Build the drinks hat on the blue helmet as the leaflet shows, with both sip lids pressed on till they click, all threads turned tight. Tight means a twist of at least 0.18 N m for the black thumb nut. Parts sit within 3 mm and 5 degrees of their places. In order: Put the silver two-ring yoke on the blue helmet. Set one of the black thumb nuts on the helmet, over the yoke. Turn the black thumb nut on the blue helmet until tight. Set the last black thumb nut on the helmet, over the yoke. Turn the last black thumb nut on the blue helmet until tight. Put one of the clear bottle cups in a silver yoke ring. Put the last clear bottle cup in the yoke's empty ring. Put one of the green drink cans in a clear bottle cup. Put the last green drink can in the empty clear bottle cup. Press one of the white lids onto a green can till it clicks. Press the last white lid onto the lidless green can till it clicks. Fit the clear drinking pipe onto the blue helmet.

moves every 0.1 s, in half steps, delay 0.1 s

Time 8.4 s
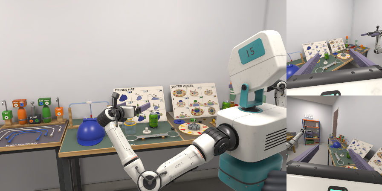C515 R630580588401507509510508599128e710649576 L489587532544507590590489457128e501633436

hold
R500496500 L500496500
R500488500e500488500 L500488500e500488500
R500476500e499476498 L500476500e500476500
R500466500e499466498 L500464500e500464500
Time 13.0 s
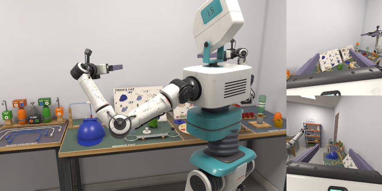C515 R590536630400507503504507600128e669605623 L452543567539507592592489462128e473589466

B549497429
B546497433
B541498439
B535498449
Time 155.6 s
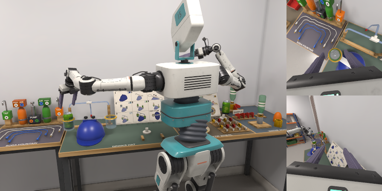C515 R564546686409531527534519592078e665586648 L364617629469590530569500572084e424565545

R508560577489522483500e523456492
R521566582491526482500e527456487 L500500500
R537570584491528482500e524460486
R551574584491530482500e527460479
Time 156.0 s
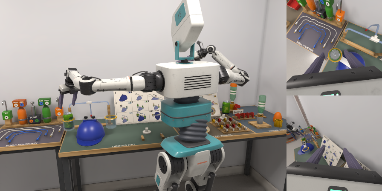C515 R566559702419545538551521583078e670577647 L364618629469590530569500572084e424564545

R567576583491532482500e524462479
R581576578493532483500e527468472
R594578572494532484500e526470471
R605576567494532484500e527474468
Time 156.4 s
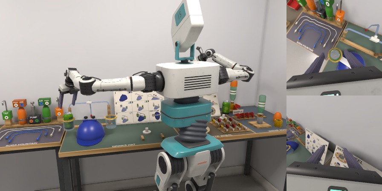C515 R580575720436558551571518568078e675569642 L364617629469590530569500572084e424565545

R614574559493532486500e524476472
R619572548493532486500e522480471
R619568538496530486500e519486468
R618564529497528488500e518488469
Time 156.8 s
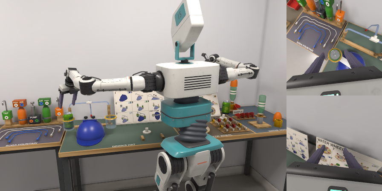C515 R604592733456566561587513548078e680563635 L364617629469590530569500572084e424565545

R616560519495526489500
R610556510495524489500
R600550505494522492500e512494475
R589546500496520493500e509498477 Le499496503
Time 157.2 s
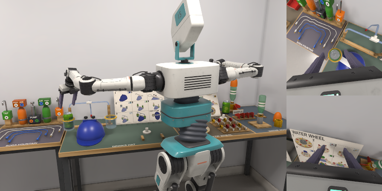C515 R629605738475571565595506530078e684561629 L364617629469590530569500572084e424565545

R577538497497516492500
R566530494498514494500
R550528493497510495500
R534520494498508497500
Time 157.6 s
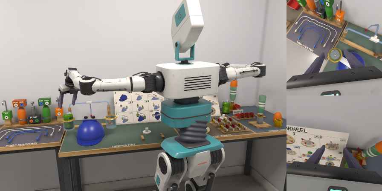C515 R647614738486574566598503517078e686559624 L364617629469590530569500572084e424565546

R522512497
hold
hold
hold
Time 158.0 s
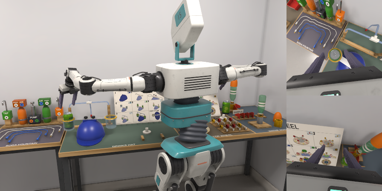C515 R652617737490575566599501514078e686559623 L364617629469590530569500572084e424565545

R524502501494508499500
R552504502489516498500
R579510503484522498500
R594514504482528498500
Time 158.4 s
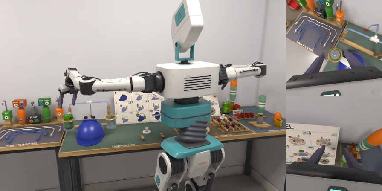C515 R658617737494577563600501508078e686559623 L364617629469590530569500572084e424565545

R592522504482528498500
R576534502484524501500
R547548502490514499500
R522560500496506498500
